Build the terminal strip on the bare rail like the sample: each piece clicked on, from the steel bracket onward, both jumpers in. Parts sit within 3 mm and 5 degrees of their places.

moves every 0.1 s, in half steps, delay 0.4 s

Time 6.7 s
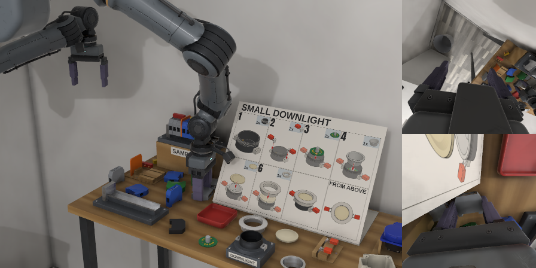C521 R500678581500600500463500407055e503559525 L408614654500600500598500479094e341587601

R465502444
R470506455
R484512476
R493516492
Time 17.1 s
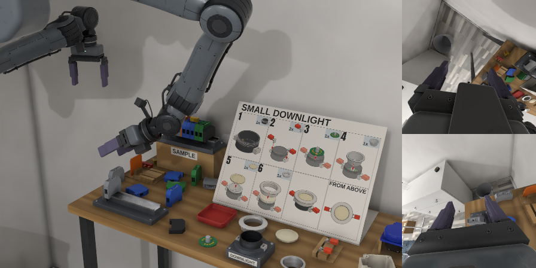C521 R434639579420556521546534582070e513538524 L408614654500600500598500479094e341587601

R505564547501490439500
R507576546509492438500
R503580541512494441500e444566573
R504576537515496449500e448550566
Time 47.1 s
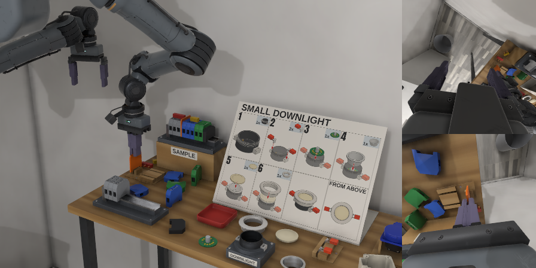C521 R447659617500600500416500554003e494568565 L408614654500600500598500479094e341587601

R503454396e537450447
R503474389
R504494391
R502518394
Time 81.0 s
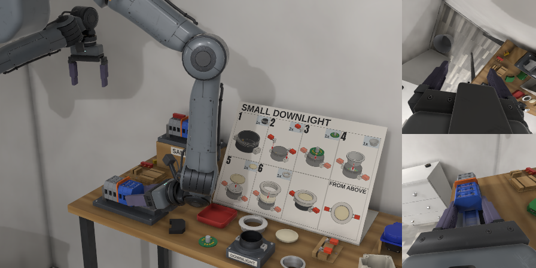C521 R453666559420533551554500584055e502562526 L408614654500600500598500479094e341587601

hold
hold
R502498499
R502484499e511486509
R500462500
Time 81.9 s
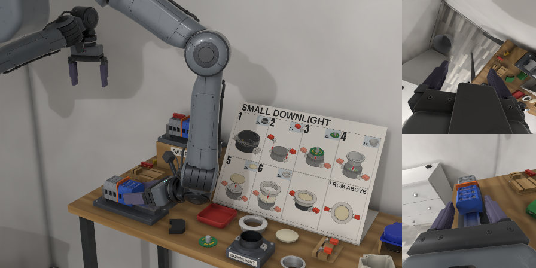C521 R453663559420533551553500585070e503560527 L408614654500600500598500479094e341587601

R515490531460554539500
R522508533457560542500
R523514532457562542500
R523516532455560542500
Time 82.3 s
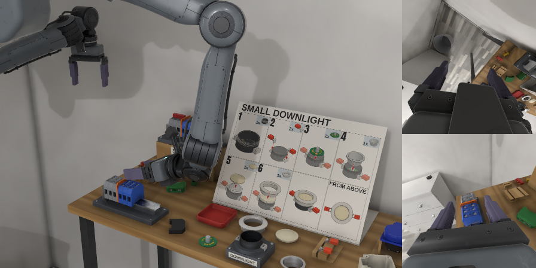C521 R455646561424532557563512577070e511545526 L408614654500600500598500479094e341587601

R523516530457558548500
R523516530458558550500
R522518528458558552500
R522518528461558555500
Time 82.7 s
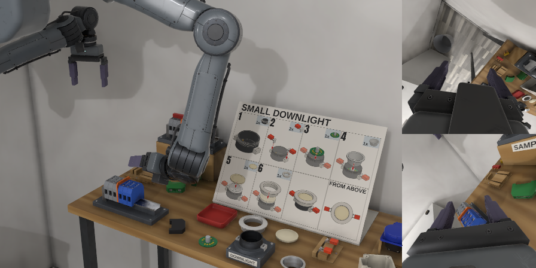C521 R460648568445533576578554533070e508548521 L408614654500600500598500479094e341587601

R522518527461558555500
R522518527461558555500
R523518526463558553500
R521518525465560552500
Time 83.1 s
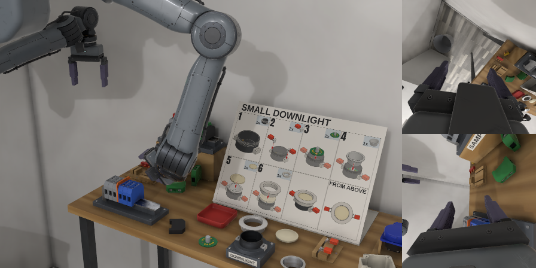C521 R465651575466542584552583480070e507549519 L408614654500600500598500479094e341587601

R521518525465562552500
R520520523464562550500
R520520523464564550500
R518518521465564547500e512482523
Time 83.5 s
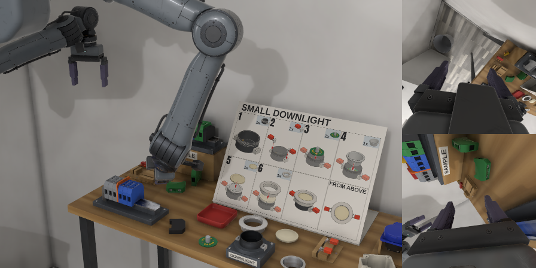C521 R470656581483556581498582443070e508548519 L408614654500600500598500479094e341587601

R518518521465566541500
R520518521463568535500
R518520517461568534500
R516518518462568532500
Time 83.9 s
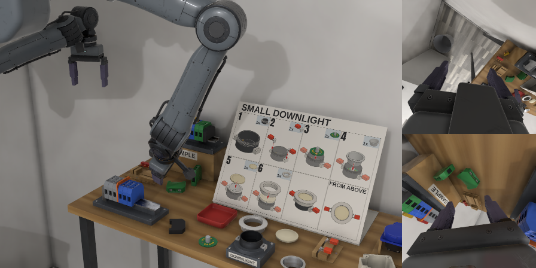C521 R474660586496573569440553440070e510544521 L408614654500600500598500479094e341587601

R516516516463566529500
R513516513465560527500
R508524506474540517500
R503530501488518508500
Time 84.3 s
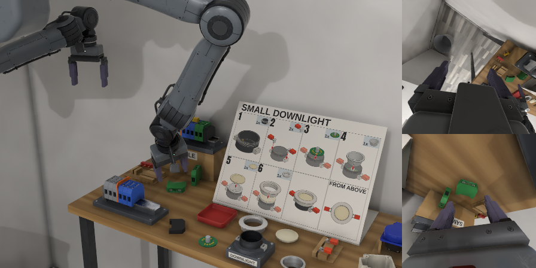C521 R478664590503589546406519471070e512542526 L408614654500600500598500479094e341587601

R497522499495506504500
hold
hold
hold
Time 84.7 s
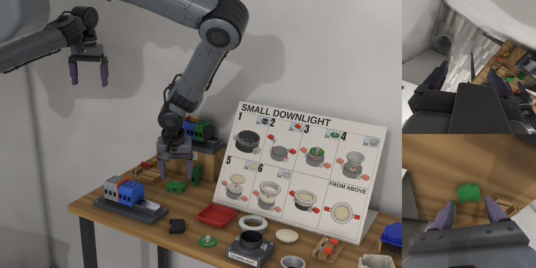C521 R481669593502597525400501505070e511545531 L408614655500600500598500479094e341587601

hold
hold
hold
R499518498
R499534498
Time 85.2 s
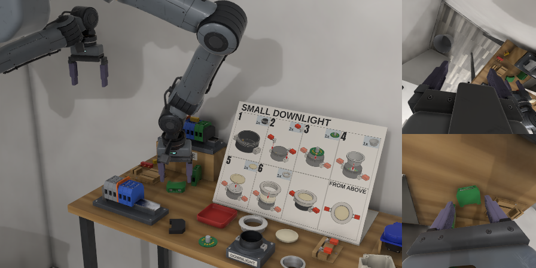C521 R480670593502597524400500507070e511547532 L408614654500600500598500479094e341587601

R497532499
R497520499500500500460
R500510500502500499460
R500504500500500500460
hold
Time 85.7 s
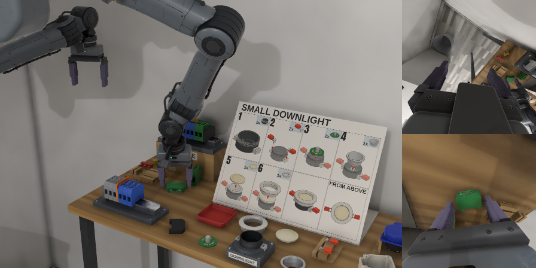C521 R480675593502597524400500507070e509550532 L408614654500600500598500479094e341587601

R500500500500500500460
R500500500500500500460
R499496498500500500490
R499486496499504504490
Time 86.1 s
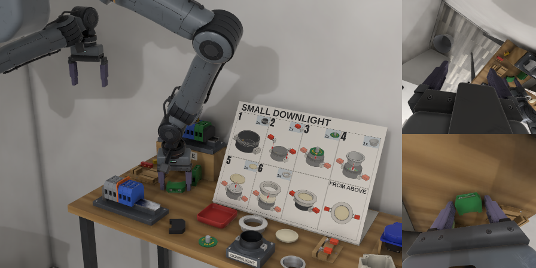C521 R480677593502597524400500507062e508552533 L408614654500600500598500479094e341587601

R497474491497508511490
R487468475493522530500
R477466457486536547500
R472466448481544557500
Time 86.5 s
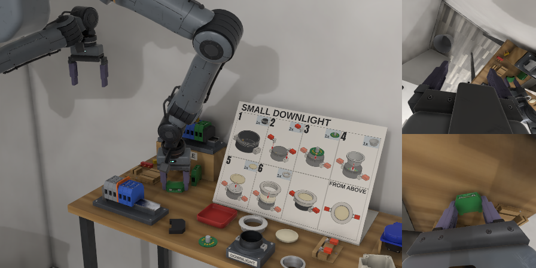C521 R480676592501597524400500507055e508552533 L408614654500600500598500479094e341587601

R470468449480548559500
R472470448476550561500
R473470450473550559500
R473472452471550558500
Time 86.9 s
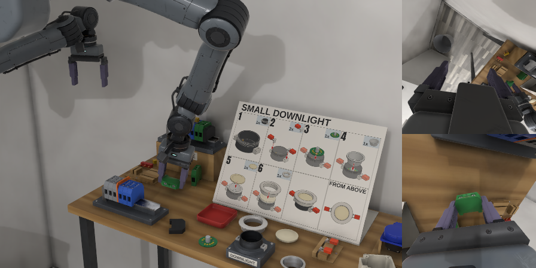C521 R476669585480596519407475528055e512545530 L408614654500600500598500479094e341587601

R474474454470550556500
R477476457468550557500
R478478459468550557500
R478480461468550557500
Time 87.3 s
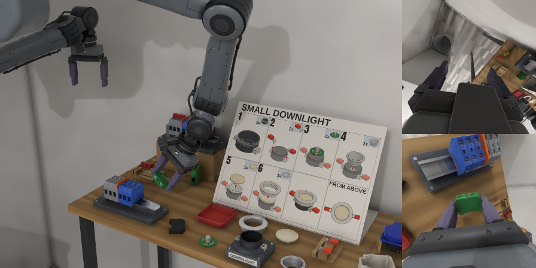C521 R470663574445582516443450565055e513538528 L408614654500600500598500479094e341587601

R478482461468550555500
R483484468470544550500
R487488473474536542500
R489496479477534539500
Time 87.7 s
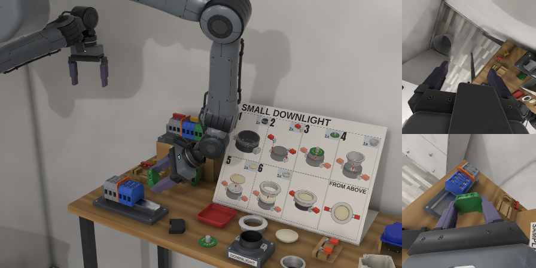C521 R465658565422558525496456589055e512540524 L408614654500600500598500479094e341587601

R484510482480534536500
R480524485481528532500
R483532499489516518500
R487530511e475544506
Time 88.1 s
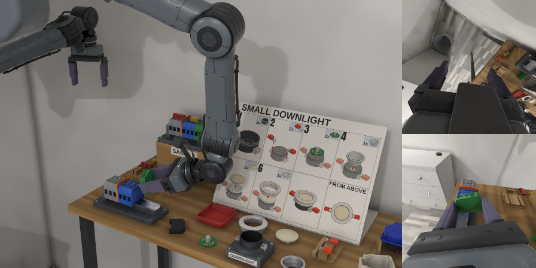C521 R462655558416535541537482591055e508546516 L408614654500600500598500479094e341587601

R494518506
R498506501
hold
hold
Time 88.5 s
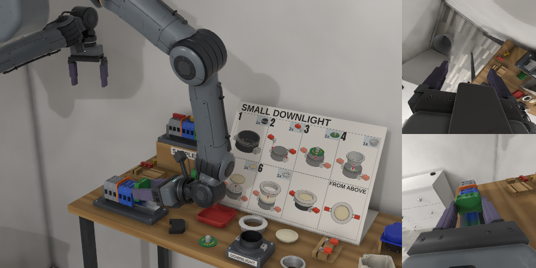C521 R458660556418524553554500584055e497559508 L408614654500600500598500479094e341587601

hold
hold
hold
R496504501
R492508503
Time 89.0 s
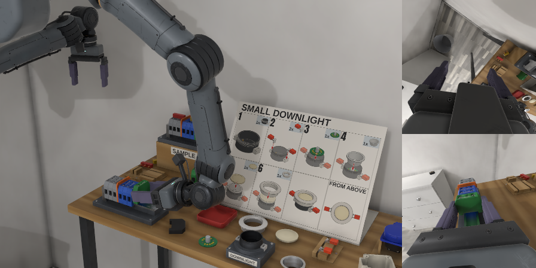C521 R458662556418524552554500584055e496562509 L408614654500600500598500479094e341587601

R494512502
R498514501
R501514502499500498500e491518509
R500516500e489522510
R502518499
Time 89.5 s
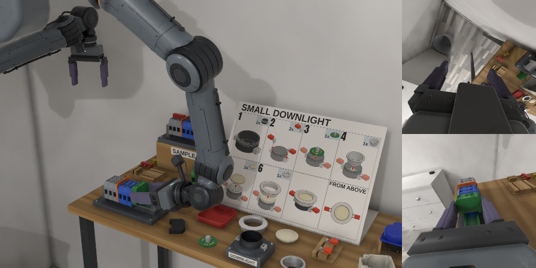C521 R457663557418524552554500584055e495563510 L408614654500600500598500479094e341587601

R502522499
hold
hold
R502508499499500496500
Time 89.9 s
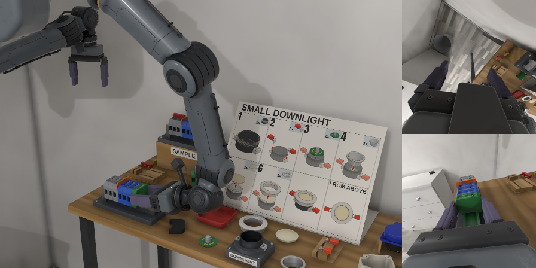C521 R457664557418523552554500584055e493566512 L408614654500600500598500479094e341587601

R500498500500500500500
R500496500
hold
hold
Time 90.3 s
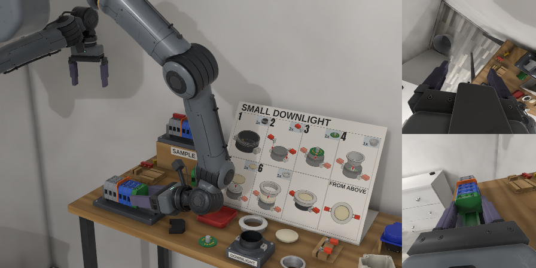C521 R457665557418522553554500584055e493567513 L408614654500600500598500479094e341587601

hold
R500496500500500500515
hold
hold
hold
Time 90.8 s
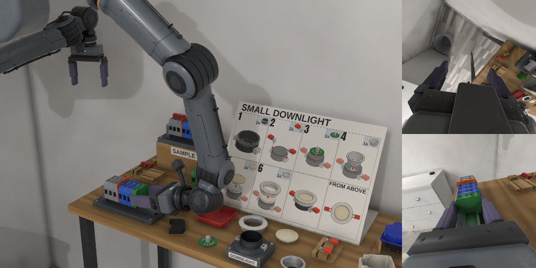C521 R457665557418522553554500584055e493567512 L408614654500600500598500479094e341587601

hold
hold
R501498502
R501484502e499496490
R501466502500500500497e500484475
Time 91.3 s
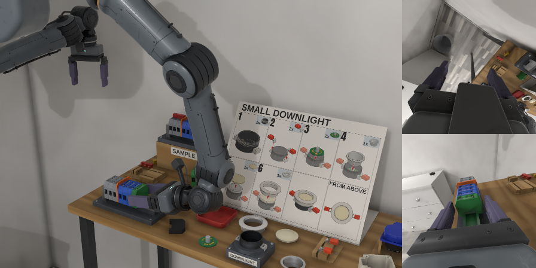C521 R456664557418522553554500584070e493566512 L408614654500600500598500479094e341587601

R503440503501496496500e506460454
R509420509504488488500e516438448
R523434524512472473500
R535464543517458456500
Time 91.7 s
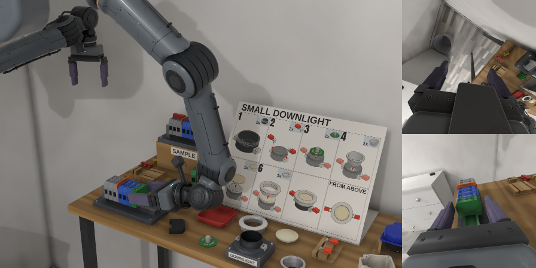C521 R457662557418522553554500584070e493566511 L408614654500600500598500479094e341587601

R541484554519450449485
R542494549519448449477
R541502547519450449500
R543508547519450449493
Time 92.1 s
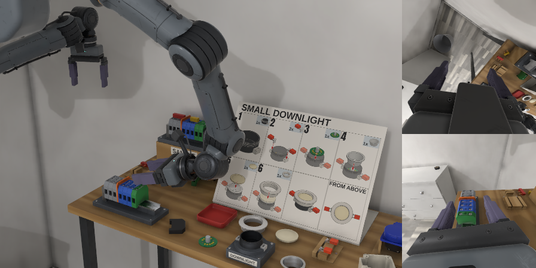C521 R460648561415533541539487591067e497554503 L408614654500600500598500479094e341587601

R546514548519448449500
R547518547517448450496
R547522547517450450500
R546526548517450450497
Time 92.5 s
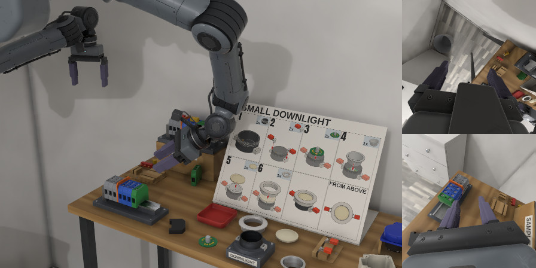C521 R469647572423562516493467594038e508543515 L408614654500600500598500479094e341587601

R546530550515448449500
R549534551515450449500
R548536549513452449500
R544536544509456453500
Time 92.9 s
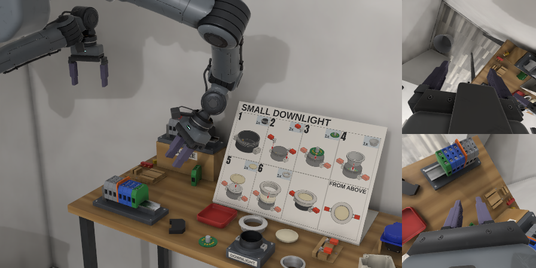C521 R480651583449586500445467576030e511543525 L408614654500600500598500479094e341587601

R530528534508468466500
R518518521506482479500
R511508507503492489500
hold
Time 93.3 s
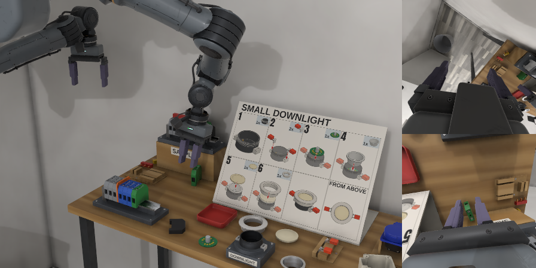C521 R490659594486599497412488545030e509551532 L408614654500600500598500479094e341587601

hold
hold
hold
hold
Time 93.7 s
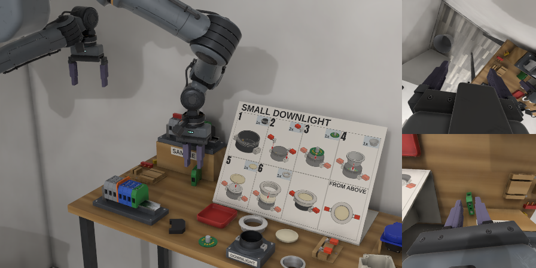C521 R494662598500600499406500533030e507555535 L408614654500600500598500479094e341587601

R500516500
R500532500
R497538499
R498536501
R500528500
R500518500
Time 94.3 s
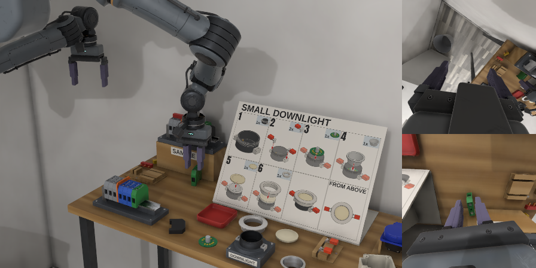C521 R494664598500600499406500533030e507556535 L408614654500600500598500479094e341587601

R500510500
hold
hold
R500498500502500499470
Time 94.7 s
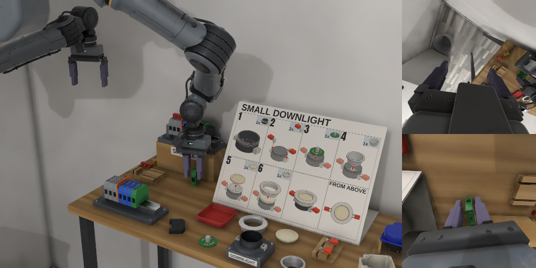C521 R494671598500600499406500533030e504560536 L408614654500600500598500479094e341587601

hold
R502500499
hold
hold
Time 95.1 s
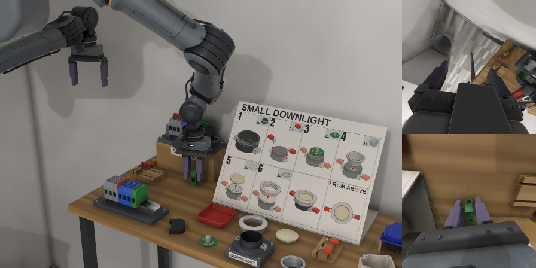C521 R494672598500600500406500533030e504561537 L408614654500600500598500479094e341587601

hold
R497500499
R494490494
R491480484
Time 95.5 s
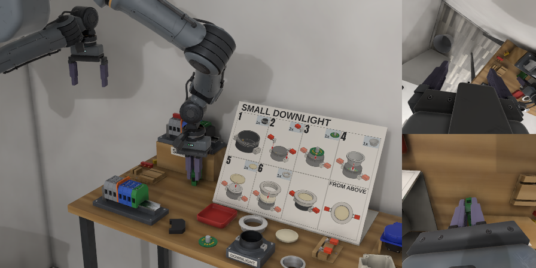C521 R494672598500600500406500533015e504561536 L408614654500600500598500479094e341587601

R479484463
R466498448
R473512458
R489518485
R500512500
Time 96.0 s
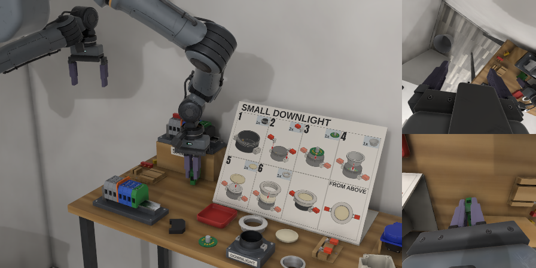C521 R493670596500600500406500533014e505559535 L408614654500600500598500479094e341587601

R501504502
hold
hold
R500502500498500501515
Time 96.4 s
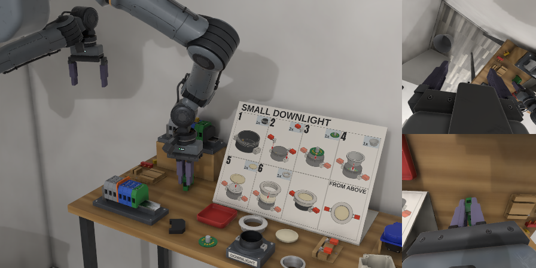C521 R488671588500600500406500533014e506557530 L408614654500600500598500479094e341587601

hold
hold
hold
hold
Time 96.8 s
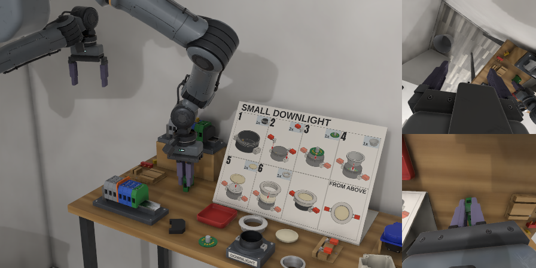C521 R488672588500600500406500533014e505557530 L408614654500600500598500479094e341587601

hold
R500496500
R500482500500496500500
R501462502501484502514
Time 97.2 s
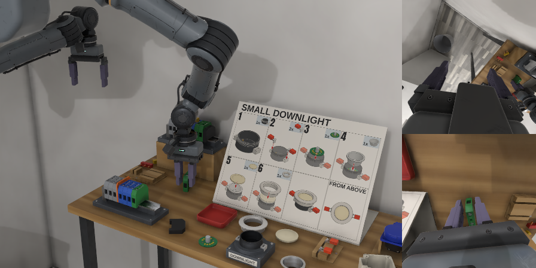C521 R488672588500600499406500533029e505558530 L408614654500600500598500479094e341587601

R506436506503456501500
R508420510502428499526
R508430510500412500500
R507452508498406501531
R507478508500406500500
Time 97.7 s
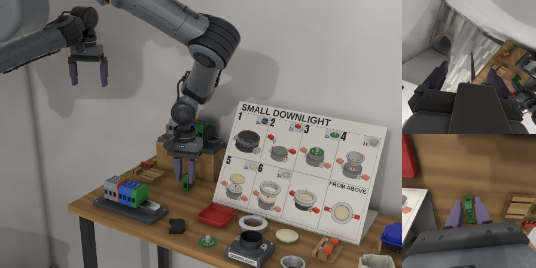C521 R488668588500600500404500528029e507555530 L408614654500600500598500479094e341587601

R508502510500406500506
R508532510500408500500
R508550510500416500500
R504548507500436500500
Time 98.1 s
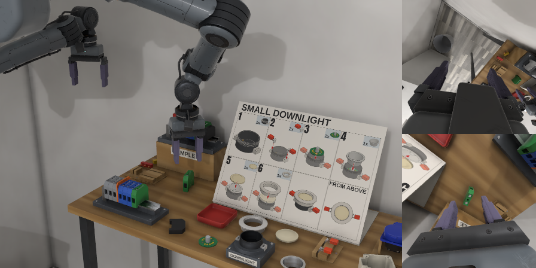C521 R489653590500600500406500466064e512544532 L408614654500600500598500479094e341587601

R504534505500460500500
R503516503499480498500
hold
hold
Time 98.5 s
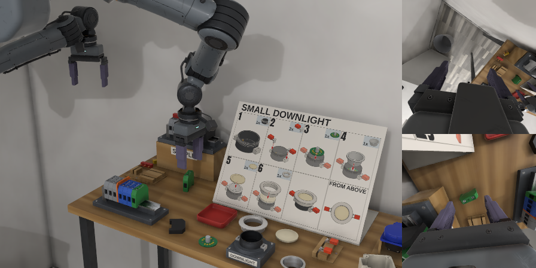C521 R491659593500600500449500414070e511547534 L408614654500600500598500479094e341587601

hold
hold
R500502500
hold
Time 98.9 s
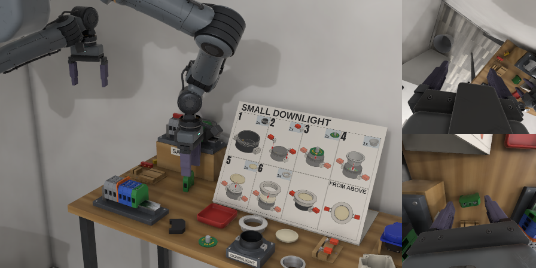C521 R492663593500600499467500406070e510550536 L408614654500600500598500479094e341587601

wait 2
R500514500
R500530500
R499536498
R499534498
